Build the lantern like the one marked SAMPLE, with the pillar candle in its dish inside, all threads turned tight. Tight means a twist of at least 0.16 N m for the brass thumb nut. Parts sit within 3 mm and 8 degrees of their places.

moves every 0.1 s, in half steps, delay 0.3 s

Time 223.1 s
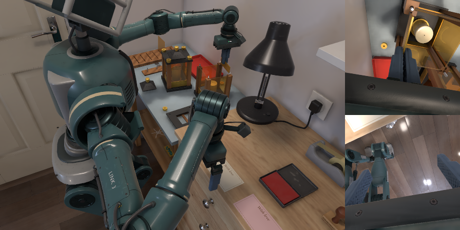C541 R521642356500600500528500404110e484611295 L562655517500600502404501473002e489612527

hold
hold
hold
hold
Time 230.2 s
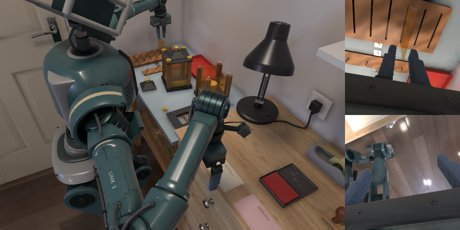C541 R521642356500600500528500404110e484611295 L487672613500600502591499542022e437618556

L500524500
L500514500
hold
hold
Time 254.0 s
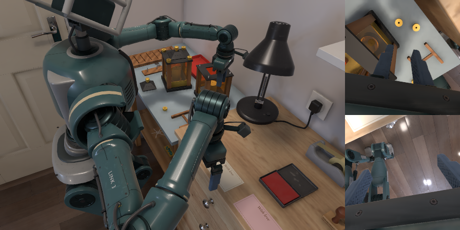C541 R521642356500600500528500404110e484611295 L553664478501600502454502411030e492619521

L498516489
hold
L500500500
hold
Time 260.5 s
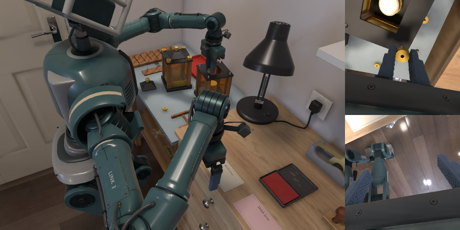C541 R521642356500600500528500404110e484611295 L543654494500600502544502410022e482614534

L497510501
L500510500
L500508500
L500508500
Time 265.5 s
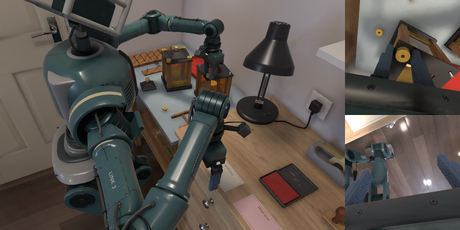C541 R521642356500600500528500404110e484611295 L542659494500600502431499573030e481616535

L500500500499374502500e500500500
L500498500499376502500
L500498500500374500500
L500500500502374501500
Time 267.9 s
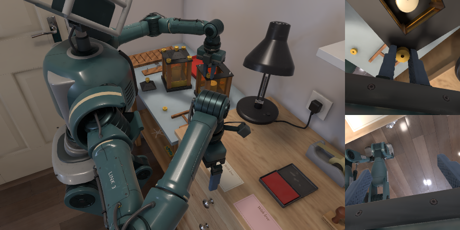C541 R521642356500600500528500404110e484612295 L542660494500600502569502428021e481618535

L502500501500626500500
L502500501500626500500e499490502
L500500500500624500500
L500500500501624498500
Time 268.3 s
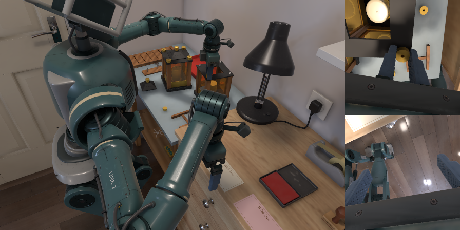C541 R521642356500600500528500404110e484612295 L542660494500600502486502401021e481617535

L501500498500626500500
L501500498498626499500
L501500498498626499500e499494502
L500500500498626499500
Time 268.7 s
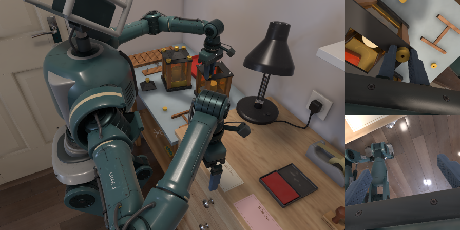C541 R521642356500600500528500404110e484612296 L542660494500600502414501449021e481616535

L500500500500624500500
L500500500500626500500
L500500500499626497500e499494502
L501500498498626499500
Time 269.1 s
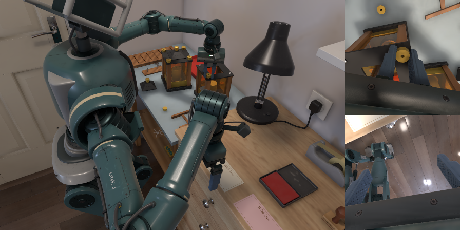C541 R521642356500600500528500404110e484612296 L542660494500600502407499536021e481616535

L500500500500624500500
L500500500500626500500
L500500500500618500500e499492502
L500500500498576499500
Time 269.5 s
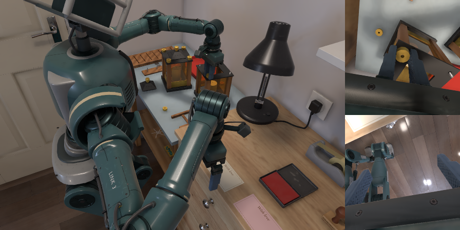C541 R521642356500600500528500404110e484612295 L542660494500600502470498595021e481615535

hold
L500500500500504500500
hold
L500500500500492500515
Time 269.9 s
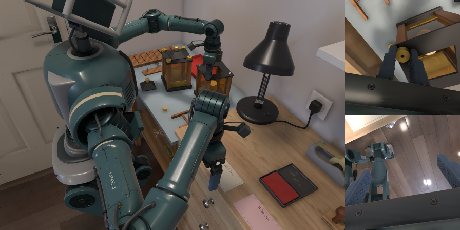C541 R521642356500600500528500404110e484612296 L542660494500600502536498593021e481614535

L500500500500450500500
L500500500500406500506
L500500500502380501500
L500500500502376501500
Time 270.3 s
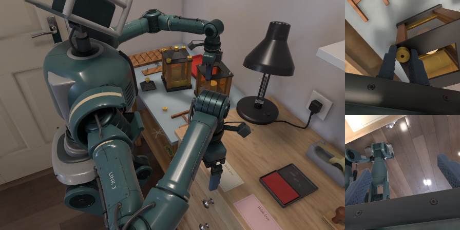C541 R521642356500600500528500404110e484612296 L542660494500600502531498595028e481615535

L500498500500376500500e500500500
L500500500500374500500
L500500500500374500500
L500502500500376500500e500502500
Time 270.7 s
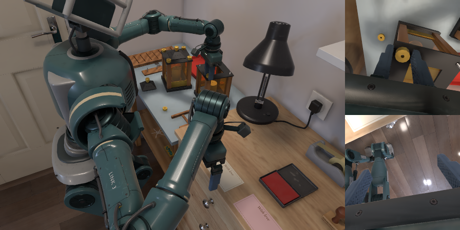C541 R521642356500600500528500404110e484612296 L542660494500600502450498586030e481616535

L500500500500376500500
L500500500500374500500
L500500500500374500500
L500500500500374500500e500498500
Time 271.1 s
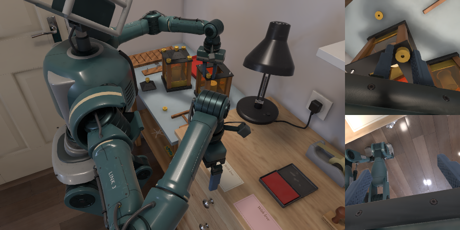C541 R521642356500600500528500404110e484611295 L542660494500600502401500515030e481616535

L500500500499376502500
L500500500499374502500
L500500500500374500500
L500500500502376501500e500500500
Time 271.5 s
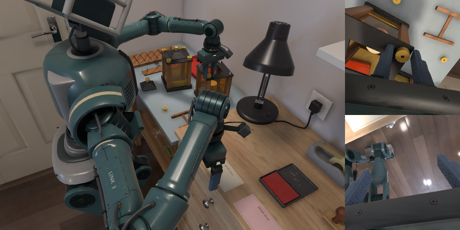C541 R521642356500600500528500404110e484611295 L542660494500600502427502432030e481616535

L500500500500376500500
L500500500500374500500
L499500502500374500500
L500500500500374500500e500500500
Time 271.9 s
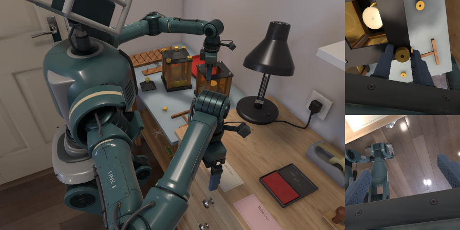C541 R521642356500600500528500404110e484612295 L542660494500600502508502400030e481617535

L500500500500374500500
L500500500500376500500
L500500500500376500500
L500500500500392500483
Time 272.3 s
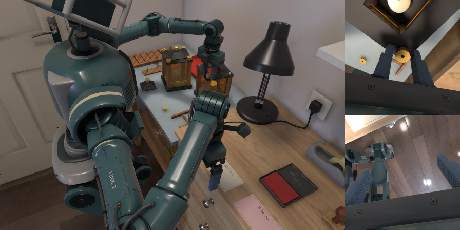C541 R521642356500600500528500404110e484611295 L542660494500600502577501436030e481618535

L500500500500474500500e499494502
L500500500500564500488
L500498500500614500500
L500498500500626500500
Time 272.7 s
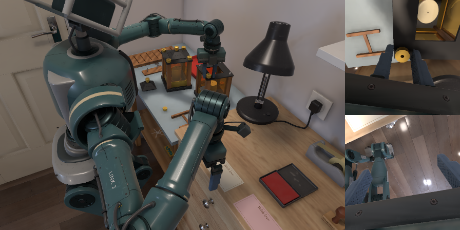C541 R521642356500600500528500404110e484611295 L542660494500600502598500520025e481619535

L500498500500626500495
L500498500500626500500e499492502
L500498500500626500500
L500498500500626500500
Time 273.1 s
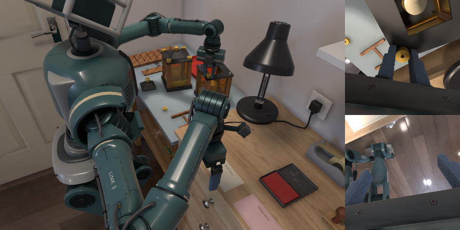C541 R521642356500600500528500404110e484612295 L542660494500600502583501445022e481618535

L500498500500626500500
L500498500500626500500e499492502
L500498500500626500500
L500498500500624500500
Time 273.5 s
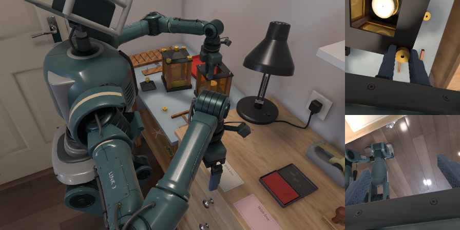C541 R521642356500600500528500404110e484612295 L542660494500600502519502402022e481617535

L500498500500624500500
L500498500500626500500e499490502
L500498500500626500500
L500498500500626500500
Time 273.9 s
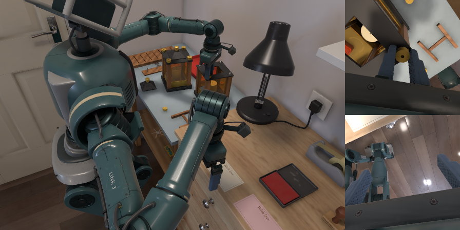C541 R521642356500600500528500404110e484612296 L542660494500600502427502431022e481617535

L500498500500626500500
L500498500500624500500
L500498500500626500500e500494500
L500498500500626500500
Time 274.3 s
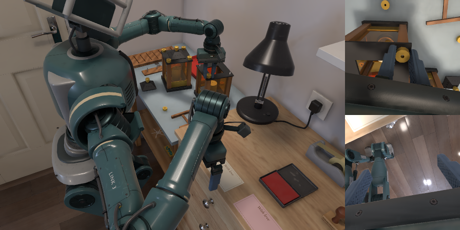C541 R521642356500600500528500404110e484612296 L542660494500600502401500514022e481616535

L500498500500626500500
L500498500500624500500
L500498500500624500500e499490502
L500498500500616500500
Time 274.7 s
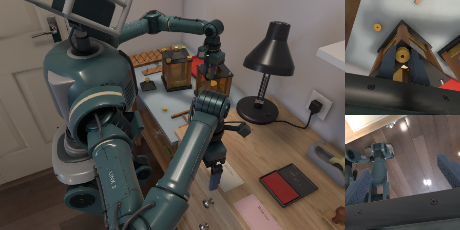C541 R521642356500600500528500404110e484611295 L542660494500600502440498580022e481615535

L500498500500576500500
L500498500500530500500
L500498500500506500500
hold
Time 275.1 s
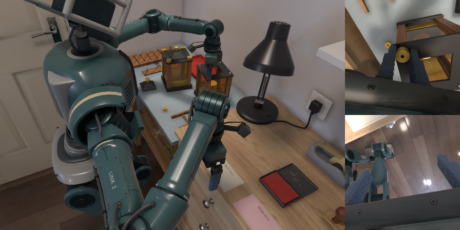C541 R521642356500600500528500404110e484612295 L542660494500600502530498595022e481615535

L500498500500492500514
L500498500500450500500
L500498500500404500503
L500500500500380500500
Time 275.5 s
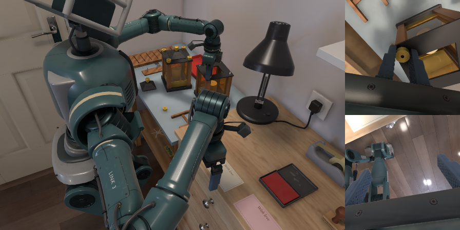C541 R521642356500600500528500404110e484612295 L542660494500600502536498593022e481615535

L500500500500376500500e500502500
L500502500500376500500
L500502500500376500500
L500502500500374500500e499496502
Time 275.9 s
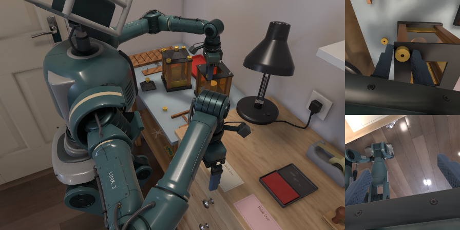C541 R521642356500600500528500404110e484611295 L542659494500600502470498595030e481615535

L500500500500374500500
L500498500500374500500
L500498500499374502500
L500500500499374502500
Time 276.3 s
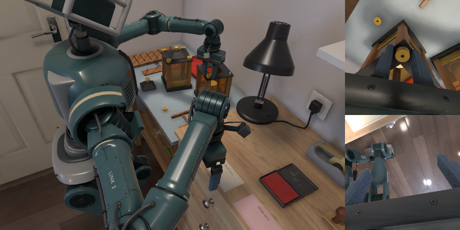C541 R521642356500600500528500404110e484612296 L542660494500600502407500536030e481615535

L500500500500376500500
L500500500500376500500e500500500
L500500500500374500500
L500500500500374500500
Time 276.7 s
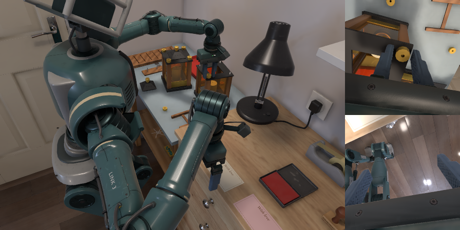C541 R521642356500600500528500404110e484612296 L542659494500600502414501449030e481617535

L498502499500376500500
L500500500499374502500e500500500
L500500500499374502500
L500500500500374500500
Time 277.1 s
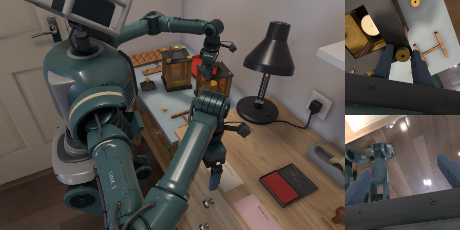C541 R521642356500600500528500404110e484612295 L542659494501600502486502401030e481617535

L500500500502374501500
L500500500500376500500e500500500
L500500500500376500500
L499500502500374500500
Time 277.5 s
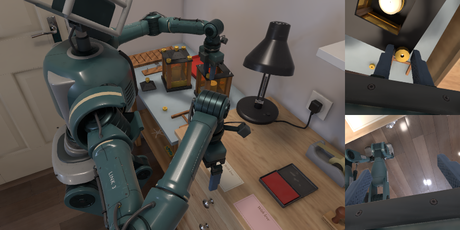C541 R521642356500600500528500404110e484612295 L542660494500600502561501420030e481618535

L500500500500390500483
L500500500500474500500
L500500500500566500489
L500500500500616500500e499492502
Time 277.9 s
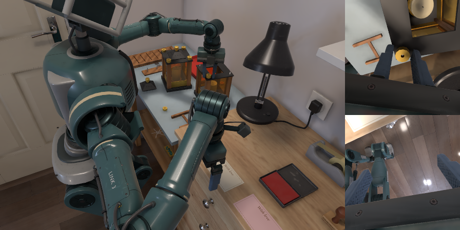C541 R521642356500600500528500404110e484611295 L542660494500600502600500497030e481618535

L500500500500626500500
L500500500500626500494
L500500500500624500500
L500500500500626500500e499492502
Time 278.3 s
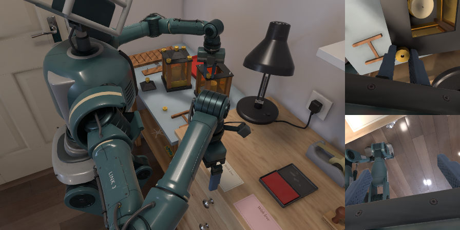C541 R521642356500600500528500404110e484611295 L542660494500600502597501475022e481618535

L500500500500626500500
L500500500500626500500
L500500500500624500500
L500500500500626500500e499492502
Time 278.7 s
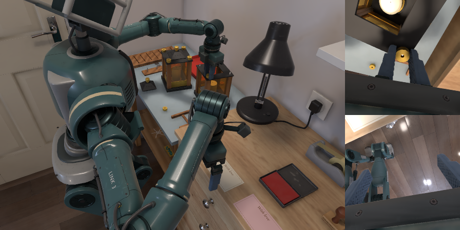C541 R521642356500600500528500404110e484611295 L542660494500600502530502405022e481617535

L500498500500626500500
L500498500500626500500
L500498500500624500500
L500498500500626500500e499492502
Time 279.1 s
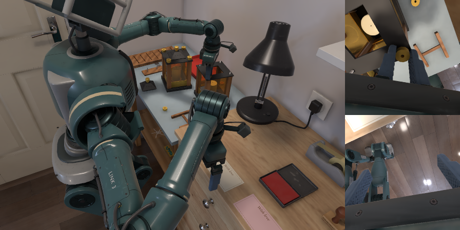C541 R521642356500600500528500404110e484612295 L542660494500600502444502417022e481616535

L500498500500626500500
L500498500500624500500
L500498500500626500500
L500498500500626500500
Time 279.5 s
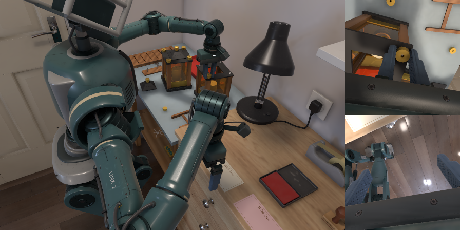C541 R521642356500600500528500404110e484612296 L542660494500600502400500492022e481615535

L500498500500626500500e500494500
L500498500500626500500
L500498500500626500500
L500498500500626500500e499494502
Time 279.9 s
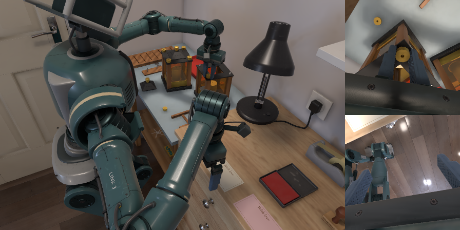C541 R521642356500600500528500404110e484612296 L542660494500600502424499565022e481616535

L500498500500616500500
L500498500500574500500
L500498500500530500500
hold
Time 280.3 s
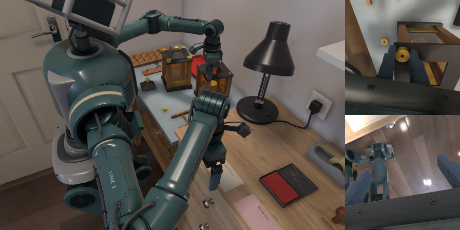C541 R521642356500600500528500404110e484612296 L542660494500600502514498599022e481615535

hold
hold
hold
hold
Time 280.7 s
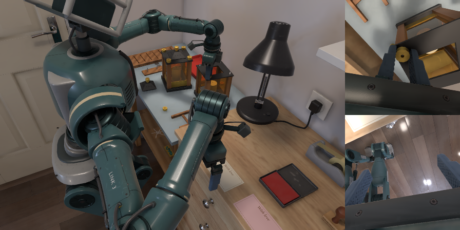C541 R521642356500600500528500404110e484612296 L542660494500600502536498593022e481615535

L500496500
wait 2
L500496500500450500514
L500496500500400500508
L500500500500376500500e500500500
L500502500500374500500
L500500500500374500500
L500500500500374500500
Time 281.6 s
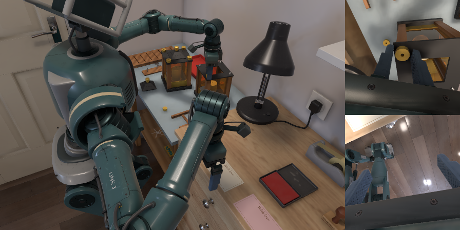C541 R521642356500600500528500404110e484612296 L542659494500600502481498598030e481615535

L500500500500376500500e500500500
L500502500500374500500
L500500500500374500500
L498502499499376502500e500502500
